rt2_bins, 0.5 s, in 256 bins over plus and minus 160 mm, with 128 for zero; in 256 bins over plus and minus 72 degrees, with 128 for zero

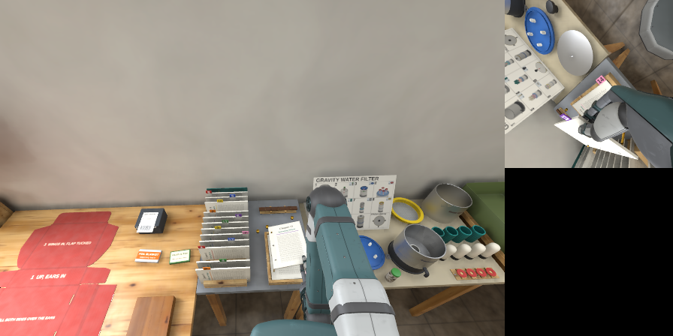R 420 39 160, 97 22 8, 10 -10 -99, 2, tips 15 38 124, 21 53 126, 4 55 126. Base. Camera 21 185 1028, 71 11 -70, 15 -99 0

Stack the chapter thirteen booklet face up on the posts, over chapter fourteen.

0 126 126 110 127 120 129 255 128 128 128 128 128 128 128 128 128 128 128 128
